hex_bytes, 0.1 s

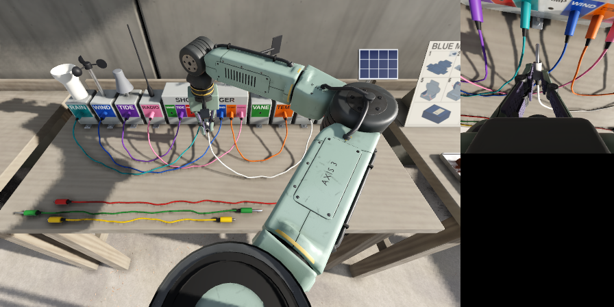R -78 473 510, -1 100 9, 99 0 13, 13. Base. Head 0 50. Camera 563, 0 77 64, 100 0 0

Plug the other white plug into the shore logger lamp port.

87781A8457F67F9877FEF800800800800800
